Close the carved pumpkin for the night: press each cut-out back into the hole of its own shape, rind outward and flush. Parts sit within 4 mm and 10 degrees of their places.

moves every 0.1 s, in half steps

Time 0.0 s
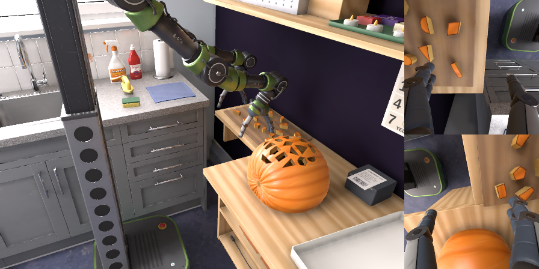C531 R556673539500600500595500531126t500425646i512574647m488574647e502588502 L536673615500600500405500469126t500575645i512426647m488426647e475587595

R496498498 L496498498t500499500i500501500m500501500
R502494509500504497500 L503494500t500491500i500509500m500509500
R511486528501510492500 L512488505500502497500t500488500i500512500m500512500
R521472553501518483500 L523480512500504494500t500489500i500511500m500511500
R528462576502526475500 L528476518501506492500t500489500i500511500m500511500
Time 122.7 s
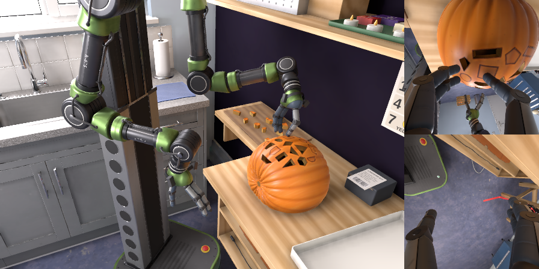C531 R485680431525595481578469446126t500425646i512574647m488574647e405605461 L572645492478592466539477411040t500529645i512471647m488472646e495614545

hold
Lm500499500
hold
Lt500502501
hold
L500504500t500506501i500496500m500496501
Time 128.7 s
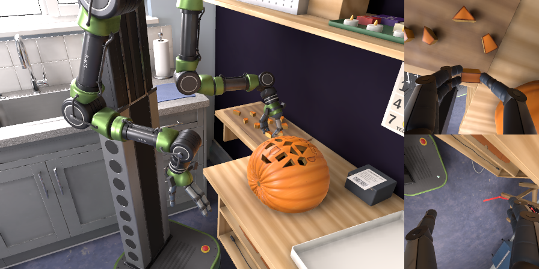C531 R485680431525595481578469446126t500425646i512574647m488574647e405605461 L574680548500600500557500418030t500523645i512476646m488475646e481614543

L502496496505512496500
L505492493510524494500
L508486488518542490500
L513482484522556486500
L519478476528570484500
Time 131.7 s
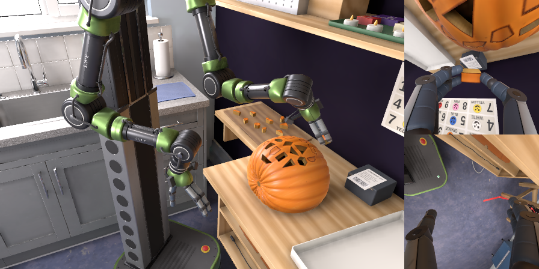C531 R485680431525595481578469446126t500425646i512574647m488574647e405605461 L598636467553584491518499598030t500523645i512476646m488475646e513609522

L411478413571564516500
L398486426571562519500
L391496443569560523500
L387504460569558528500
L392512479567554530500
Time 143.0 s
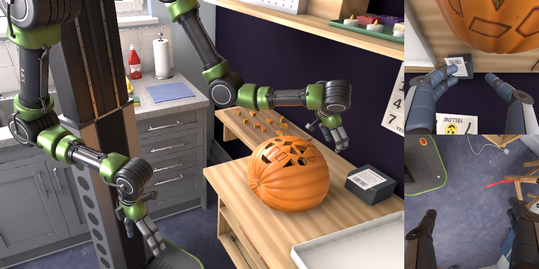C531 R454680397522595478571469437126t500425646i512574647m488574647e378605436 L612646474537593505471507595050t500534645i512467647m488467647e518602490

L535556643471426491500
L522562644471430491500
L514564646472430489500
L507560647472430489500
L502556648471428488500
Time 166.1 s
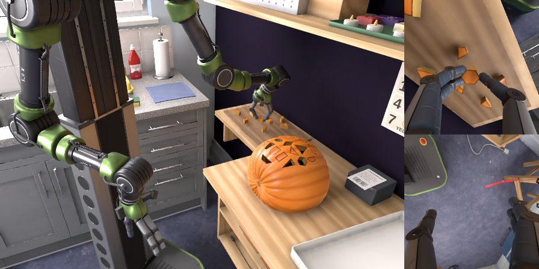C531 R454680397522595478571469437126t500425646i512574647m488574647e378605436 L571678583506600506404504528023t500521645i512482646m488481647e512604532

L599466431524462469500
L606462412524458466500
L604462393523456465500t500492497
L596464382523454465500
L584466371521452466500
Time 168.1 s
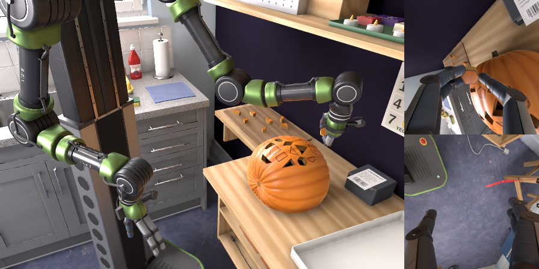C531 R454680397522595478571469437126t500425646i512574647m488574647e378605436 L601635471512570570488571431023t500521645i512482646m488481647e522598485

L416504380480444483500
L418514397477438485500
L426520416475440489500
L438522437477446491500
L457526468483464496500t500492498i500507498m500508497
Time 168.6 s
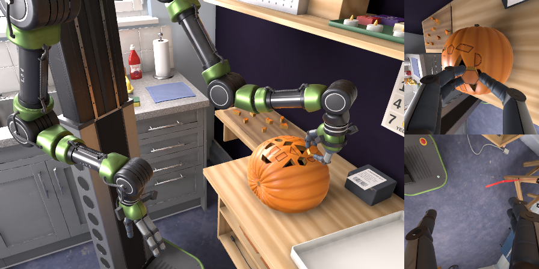C531 R454680397522595478571469437126t500425646i512574647m488574647e378605436 L584638448492580559527559424023t500521645i512482646m488481647e516599480

L475530495490480498500
L488524510
L496516511
hold
hold
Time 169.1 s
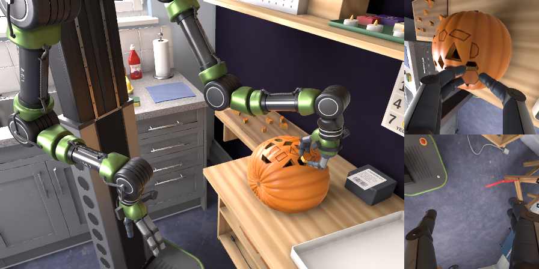C531 R454680397522595478571469437126t500425646i512574647m488574647e378605436 L581643448487583555534555424023t500522645i512482646m488482647e514601482

hold
hold
hold
L497498503
L498498504
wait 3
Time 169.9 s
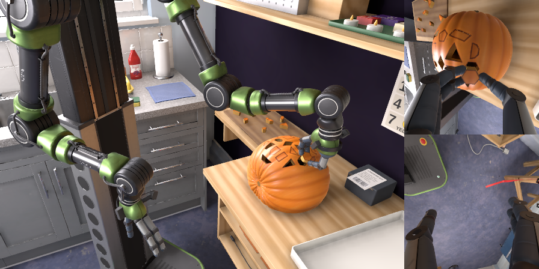C531 R454680397522595478571469437126t500425646i512574647m488574647e378605436 L581643448487583555534555424023t500522645i512482646m488482647e514601482

L497506505
L496512508502500499500
L496514511
L498512510
L496508508
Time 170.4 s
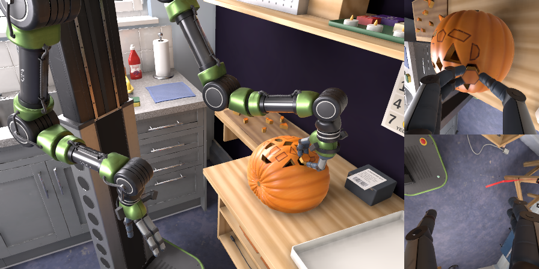C531 R454680397522595478571469437126t500425646i512574647m488574647e378605436 L581646450488582555534556424023t500522645i512482646m488482647e513602483

hold
hold
hold
L497502503499500498500
L495506504499502498500
L495512507
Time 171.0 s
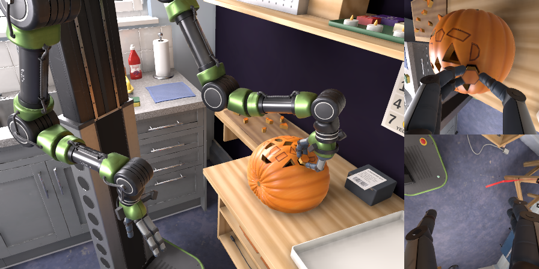C531 R454680397522595478571469437126t500425646i512574647m488574647e378605436 L581647450489583555534555424023t500522645i512482646m488482647e512603483

L496514511
L498514510
L498510507
L498504504
hold
hold
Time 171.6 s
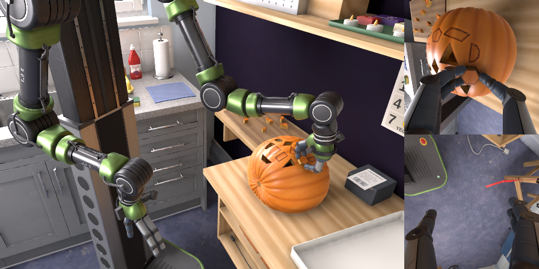C531 R454680397522595478571469437126t500425646i512574647m488574647e378605436 L580649451489583555534555424023t500521645i512482646m488481646e511603484

Lt500496499i500503499m500504499
Lt500501500i500501500m500501500
Lt500502500i500498500m500498500
Lt500502500i500497500m500497500
Lt500503500i500495500m500495500
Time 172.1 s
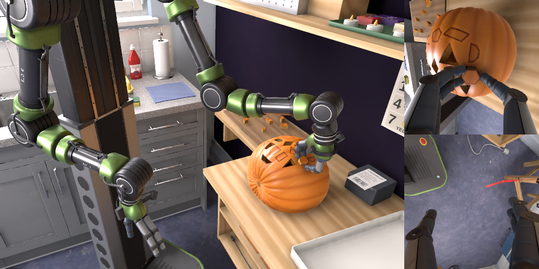C531 R454680397522595478571469437126t500425646i512574647m488574647e378605436 L580649451489583555534555424027t500524645i512481646m488480646e511603484

Lt500503500
Lt500502500i500496501m500495501
Lt500499500i500496501
L498494501t500499500m500496501
L500486494
L496474501i500497500m500498500
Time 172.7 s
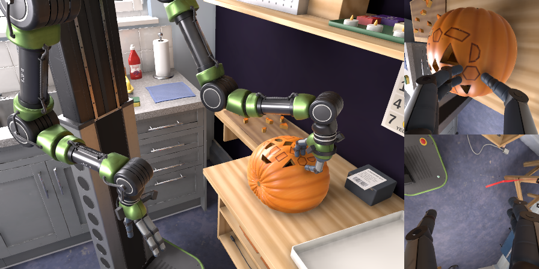C531 R454680397522595478571469437126t500425646i512574647m488574647e378605436 L580649451489583555534555424033t500526645i512476647m488475647e511603484

L487464522
L483470538t500501500i500499500
L484490537
L491506526
L496514514
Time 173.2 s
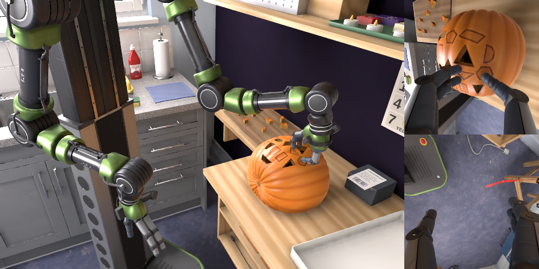C531 R454680397522595478571469437126t500425646i512574647m488574647e378605436 L578645457489583555534555424035t500526645i512474647m488474647e508605487

L498512507
hold
L498508507t500502501
hold
Lt500504502
hold
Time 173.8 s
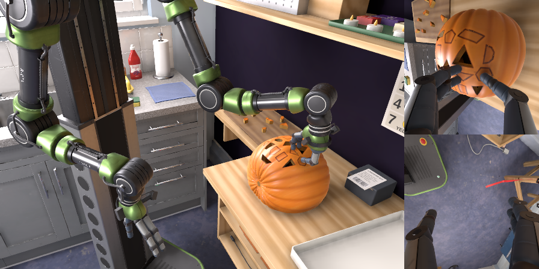C531 R453680397522595478571469437126t500425646i512574647m488574647e378605436 L578645457489583554534554423033t500524645i512474647m488474647e508605488

L498496501t500514502i500492500m500492500
L501480492t500526501i500484500m500484500
L519466492506498498500t500528500m500485500
L551458504511496491500t500513499
L581462531515494487500t500499499
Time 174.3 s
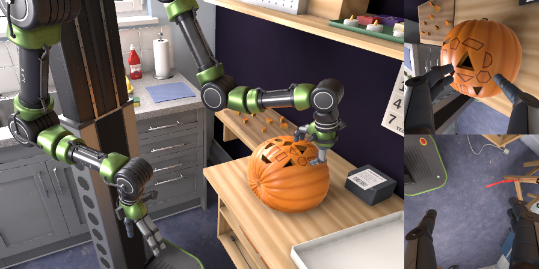C531 R454680397522595478571469437126t500425646i512574647m488574647e378605436 L583640457491581557537556426074t500550646i512459647m488459647e511603485

L602466558517492483500t500494500
L605480587514488483500t500495500
L595498611505484485500
L575518628498480488500
L551538638489476491500
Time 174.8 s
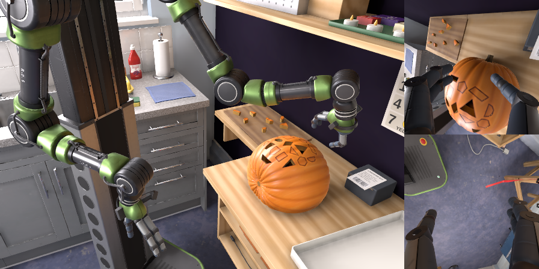C531 R454680397522595478571469437126t500425646i512574647m488574647e378605436 L604639478491579561551556435069t500544645i512458647m488458647e521599488

L531552642482472491500
L515562642475468492500
L508564643472464492500
L505564642471462491500
L507558644474460488500
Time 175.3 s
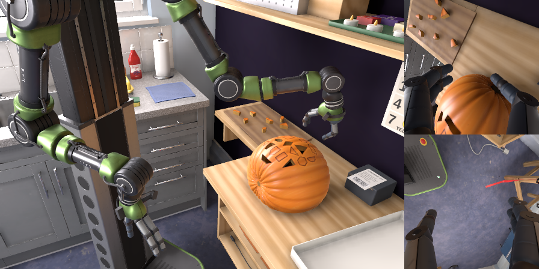C531 R454680397522595478571469437126t500425646i512574647m488574647e378605436 L608653509482589541570541441069t500544645i512458647m488458647e520603504

L508550645477460488500
L508542648480462488500
L502538651481464487500
L491536650481464487500
L477538649481464484500
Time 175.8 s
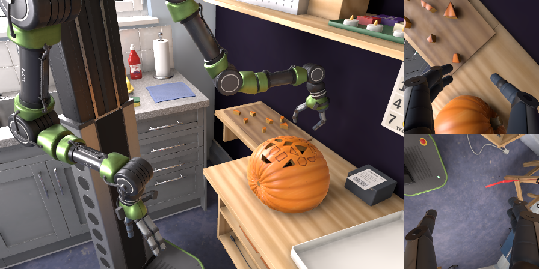C531 R454680397522595478571469437126t500425646i512574647m488574647e378605436 L609663541481596520588526459069t500544645i512458647m488458647e519603518

L467540646480462483500
L461542646480460480500
L463540642482458479500
L471538635486458478500
L479532620490460479500
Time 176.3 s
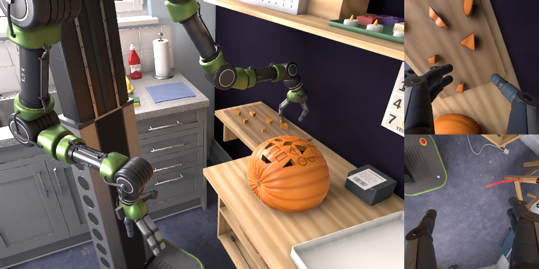C531 R454680397522595478571469437126t500425646i512574647m488574647e378605436 L602672572493600502599507487069t500544645i512458647m488458647e514603531

L483526601494466481500
L490524572498476486500
L493528538
L496526514
L498518501
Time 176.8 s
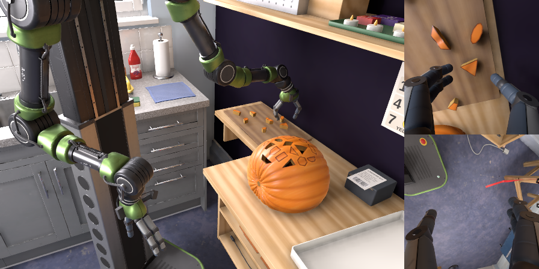C531 R454680397522595478571469437126t500425646i512574647m488574647e378605436 L601679584500600500600500500069t500544645i512458647m488458647e514602537

L499508498
hold
L497498500500500500500
L497498500
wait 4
L497496497
hold
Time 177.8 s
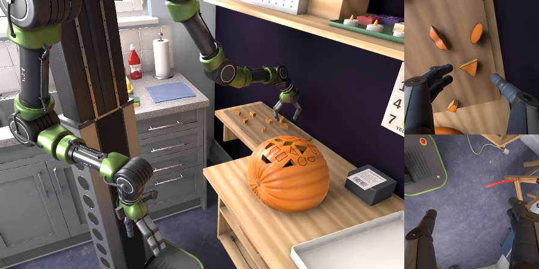C531 R454680397522595478571469437126t500425646i512574647m488574647e378605436 L601680584500600500600500500069t500544645i512458647m488458647e514601537

hold
hold
L496512498t500496500i500504500m500504500
L496524498t500495500i500505500m500505500
L496536498t500495500m500505500
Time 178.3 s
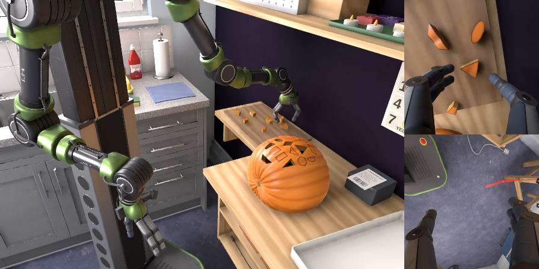C531 R454680397522595478571469437126t500425646i512574647m488574647e378605436 L600682584500600500600500500062t500541646i512461647m488461647e514601537

L496536498t500495500i500505500m500505500
L496530498t500495500i500505500m500505500
L496522498t500495500i500505500m500505500
L499512498t500495500i500505500m500505500
Lt500495500i500506500m500505500
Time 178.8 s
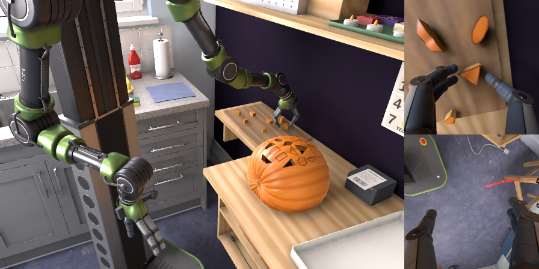C531 R454680397522595478571469437126t500425646i512574647m488574647e378605436 L600688584500600500600500500048t500533646i512468647m488468647e516600539

Lt500495500i500506500m500505500
L497498500t500495500i500506500m500505500
Lt500495500i500506500m500505500
Lt500495500i500506500m500505500
Lt500495500i500506500m500505500
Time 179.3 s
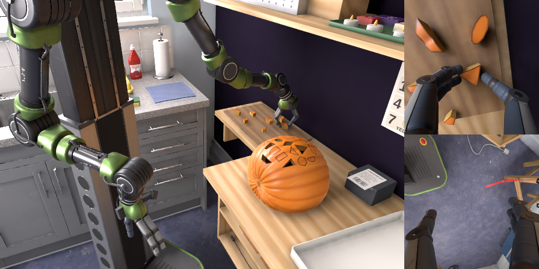C531 R454680397522595478571469437126t500425646i512574647m488574647e378605436 L600688584500600500600500500033t500526646i512477647m488475647e516600539

Lt500495500i500506500m500505500
Lt500495500i500506500m500505500
Lt500495500i500506500m500505500
Lt500499500i500506500m500505500
L499494498i500501499m500506500
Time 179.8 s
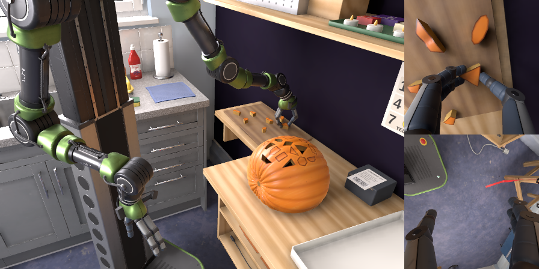C531 R454680397522595478571469437126t500425646i512574647m488574647e378605436 L600688584500600500600500500023t500522646i512483648m488481647e516600539

L497486500m500506500
L497470500m500507499
L497458500m500507499
L499454498m500508499
L496460498
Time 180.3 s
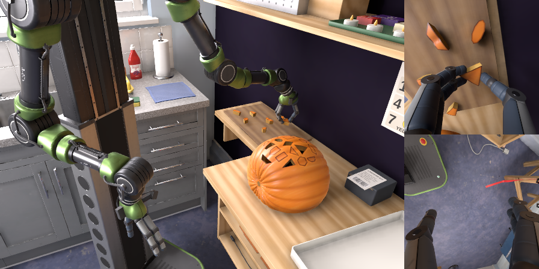C531 R454680397522595478571469437126t500425646i512574647m488574647e378605436 L600682584500600500600500500022t500524646i512483647m488485648e514601537

L497474500m500508499
L497486500m500508498
Lm500509498
Lm500509498
Lt500495498i500502499m500506497
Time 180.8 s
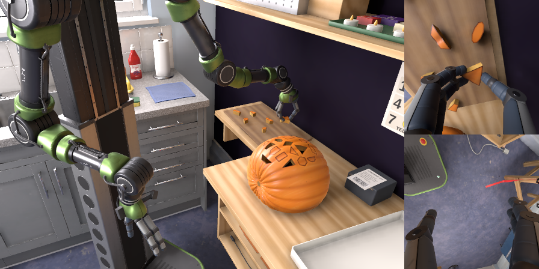C531 R454680397522595478571469437126t500425646i512574647m488574647e378605436 L600679584500600500600500500022t500525646i512483646m488488649e513602537

L499496496t500491497i500504499m500507497
L500492479498504501500t500488496i500506498m500509496
L503486458498508504500m500510496
L506478430497512505500t500491498
L512470406495516507500t500493499i500504499m500509497
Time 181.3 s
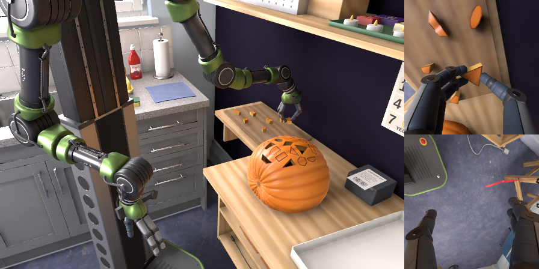C531 R454680397522595478571469437126t500425646i512574647m488574647e378605436 L601677576498600499600502495020t500523645i512483646m488487648e513603534

L521460385496518508500
L533456372496520508500t500493498
L546454366498520507500
L553456365498520507500t500492497m500509496
L547456363501520507500t500493498
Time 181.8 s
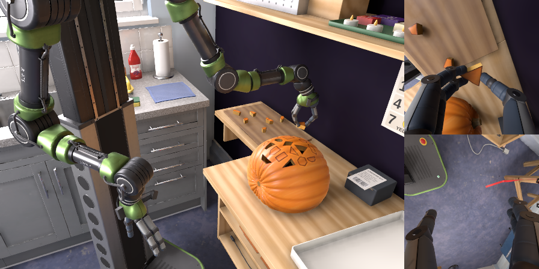C531 R454680397522595478571469437126t500425646i512574647m488574647e378605436 L610668548492600498598508480021t500523645i512483646m488487648e515604525

L530456359500520506500
L509456356500520506500m500508497
L490454356500520506500
L483452357500520503500
L486450357498520501500
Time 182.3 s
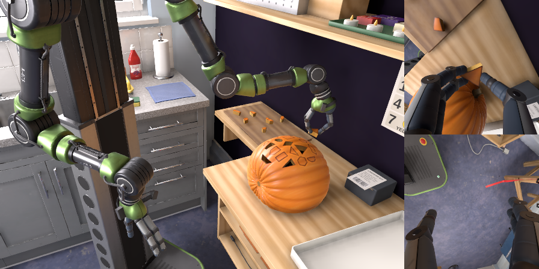C531 R454680397522595478571469437126t500425646i512574647m488574647e378605436 L612658516488599501593511465021t500523646i512483646m488487648e516605515

L504448360500520497500t500491498i500505499m500509497
L522450363500518494500t500491497i500506498m500510496
L537450364499516493500i500505498
L539448364499514493500t500493498i500504499m500508497
L522448366500514494500
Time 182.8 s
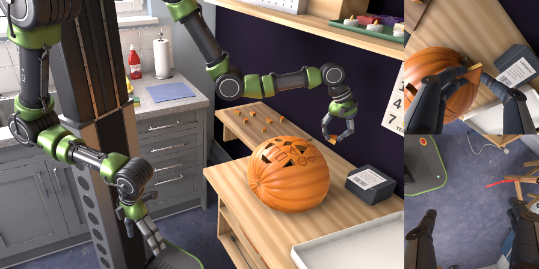C531 R454680397522595478571469437126t500425646i512574647m488574647e378605436 L618647485492600503588508453020t500523645i512483646m488487648e521602505

L492448367502516499500
L445452386505516506500
L405458410508516512500
L381466444509514513500
L375472467510512515500t500492498i500506498m500509497
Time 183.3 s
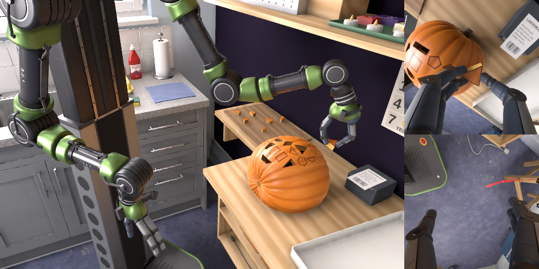C531 R454680397522595478571469437126t500425646i512574647m488574647e378605436 L603638464487599509581515444021t500523645i512483646m488487648e518603496

L385478488510508515500t500491498m500510497
L401484498509506513500m500510496
L423490502506504510500i500506498
L444494505505504509500
L467500504502502506500t500490497
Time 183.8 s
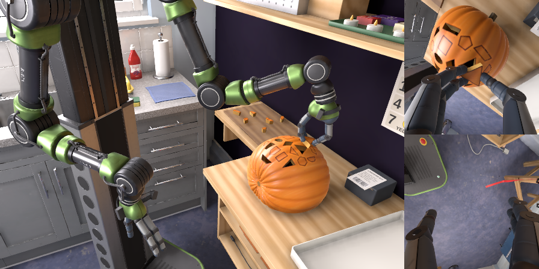C531 R454680397522595478571469437126t500425646i512574647m488574647e378605436 L584635464480597515577525442020t500523646i512484646m488488648e507607497

L483504504t500493498i500504498m500508497
hold
hold
Li500504499
hold
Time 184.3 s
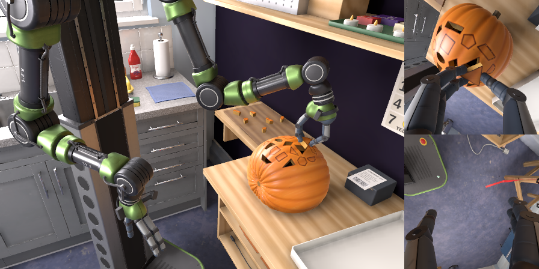C531 R454680397522595478571469437126t500425646i512574647m488574647e378605436 L583636464479597515577525442021t500523646i512484646m488488648e506608497

hold
hold
hold
L500500503
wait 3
L494506502503500500500
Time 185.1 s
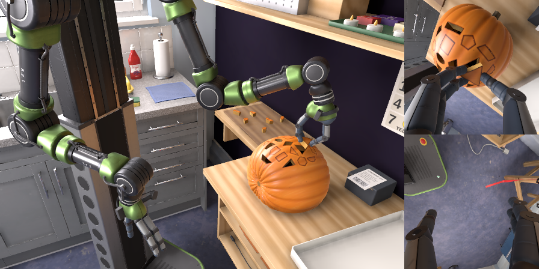C531 R454680397522595478571469437126t500425646i512574647m488574647e378605436 L583636464479597515577526442021t500523646i512484646m488488648e506608497

L491514505504498499500
L491518505
L493514504
L495508504
hold
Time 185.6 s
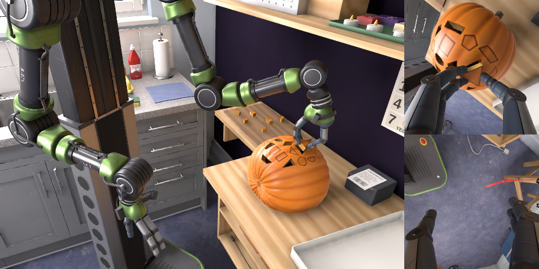C531 R454680397522595478571469437126t500425646i512574647m488574647e378605436 L582639465480596517578526443021t500523646i512484646m488488648e505609498

L497502503
hold
hold
hold
L497500500
L497502500500502500500
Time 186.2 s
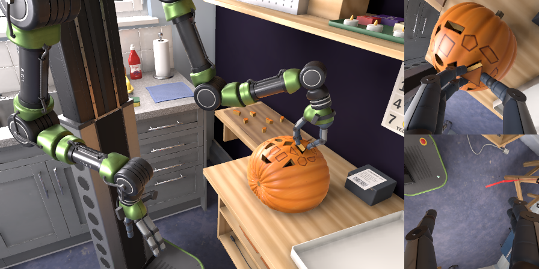C531 R454680397522595478571469437126t500425646i512574647m488574647e378605436 L582640465480596517578526443021t500523646i512484646m488488648e504609498

L496508501
L495510504
L495512504
L495512504
L497510503
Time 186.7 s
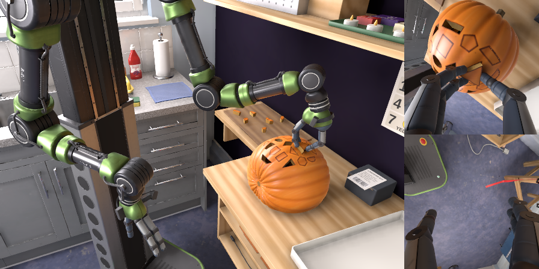C531 R454680397522595478571469437126t500425646i512574647m488574647e378605436 L582642465480596517577526442021t500523646i512484646m488488648e503609498

L497508503
hold
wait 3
Lt500495499i500503499m500506498
Lt500498500i500501500m500502500
Lt500501500i500499500m500499500
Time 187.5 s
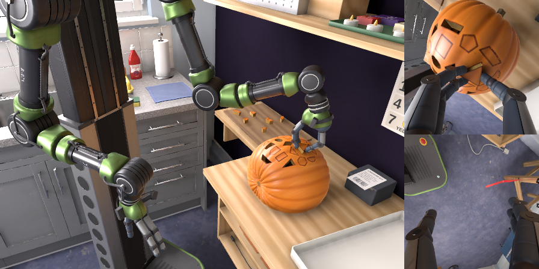C531 R454680397522595478571469437126t500425646i512574647m488574647e378605436 L582643465480596517577526442021t500524646i512483646m488487648e503609498

Lt500502500i500498500m500498500
Lt500503500i500496500m500496500
Lt500504500i500495500m500495500
Lt500507499i500492500m500485499
Lt500507499i500492500m500484498
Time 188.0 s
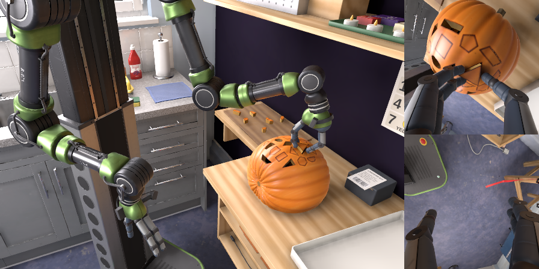C531 R454680397522595478571469437126t500425646i512574647m488574647e378605436 L581643466480596517577527442031t500527646i512478646m488481648e503609498

Lm500489499
Li500498500m500498499
Lt500497500m500502500
Lt500494500i500501500m500503500
hold
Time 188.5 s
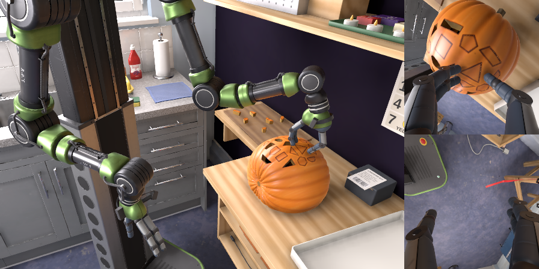C531 R454680397522595478571469437126t500425646i512574647m488574647e378605436 L582643465480596517577526442040t500530645i512473646m488473646e503609498

hold
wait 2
L498498501
L499488498
L499478498
L485472510
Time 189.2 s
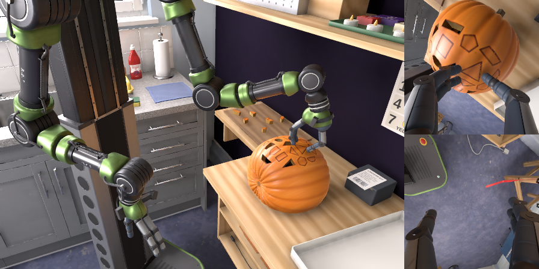C531 R454680397522595478571469437126t500425646i512574647m488574647e378605436 L582642465480596517577526442036t500527645i512474646m488474646e503609498

L471476525
L470492526
L479510518
L489518509
L494518505501500502500
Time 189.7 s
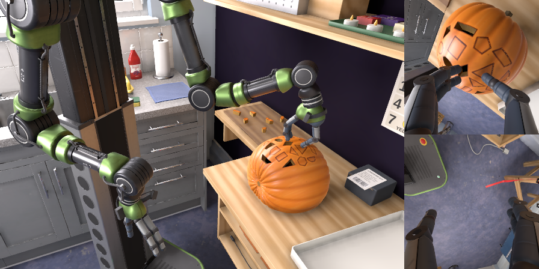C531 R454680397522595478571469437126t500425646i512574647m488574647e378605436 L577641469480596517577526442036t500527645i512474646m488474646e499611500

hold
Lt500500501
L497504503t500501501
hold
Lt500502501
L497500503t500507501i500495500m500495500
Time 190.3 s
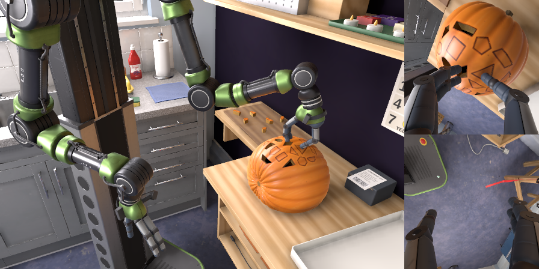C531 R454680397522595478571469437126t500425646i512574647m488574647e378605436 L577642469480596517577526442035t500526645i512474646m488474646e499611500

L499484498t500511501i500493500m500493500
L500464497502498499500t500513501
L490454513504496492500t500507500
L471456540507490484500t500501500
L450462580511484475500t500497499
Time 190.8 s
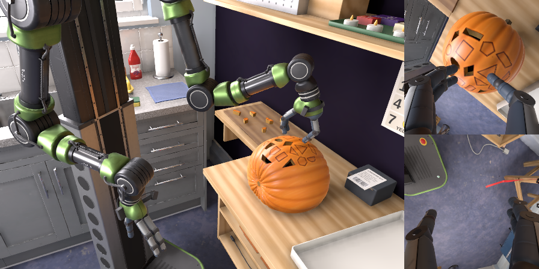C531 R454680397522595478571469437126t500425646i512574647m488574647e378605436 L575635473485597519581523446053t500537646i512467646m488467646e498611501

L439464607511476472500
L444480632508470475500t500498500
L456500645506464482500
L474528651499458490500
L485548649496456495500
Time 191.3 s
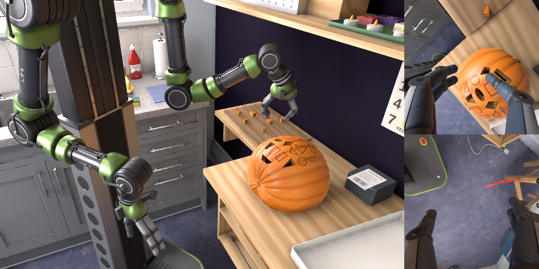C531 R453680397522595478571469437126t500425646i512574647m488574647e378605436 L565634503494598519594511469051t500535646i512467646m488467646e477614510

L488562647492454499500
L490568645490454501500
L485568646492452499500
L481564647493452498500
L476554651497452497500
